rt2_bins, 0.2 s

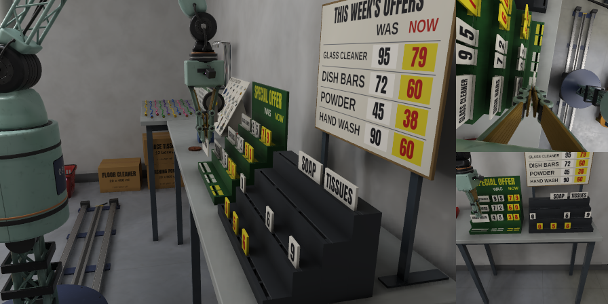R 619 -105 976, 0 -2 -100, -100 1 0, 4. Camera 430 -1290 1245, 21 94 -26, 98 -22 0

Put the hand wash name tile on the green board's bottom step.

0 126 143 109 128 128 128 255
